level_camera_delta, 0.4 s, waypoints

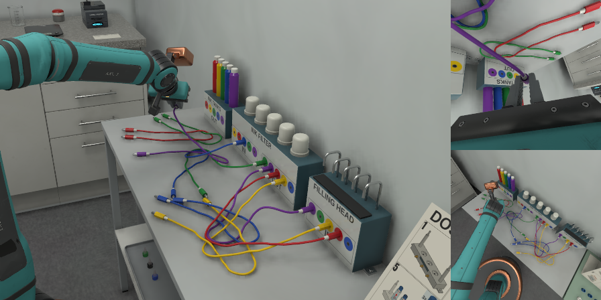R -141 564 1381, 14 72 68, -98 0 21, 13. Camera 710, 1 46 89, 100 -2 0

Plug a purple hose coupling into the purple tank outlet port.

R529519521502560499487
